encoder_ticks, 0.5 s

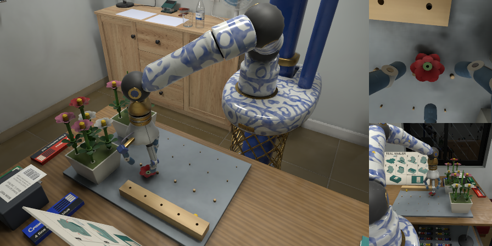R joints -20 60 -59 93 57 62 58, 542 -155 852, 0 0 -100, -41 -91 0, 69, tips 0 -42 147, 36 21 147, -37 21 146. Torso joints 522. Base. Camera 968 263 1426, -67 -44 -60, -54 84 -1
1821,2725,1375,3105,2692,2756,2710,69,0,-42,147,36,21,147,-37,21,146,522,0,0,2048

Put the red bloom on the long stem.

1829,2722,1393,3106,2684,2741,2644,68,0,-42,147,36,21,147,-37,21,146,522,0,0,2048
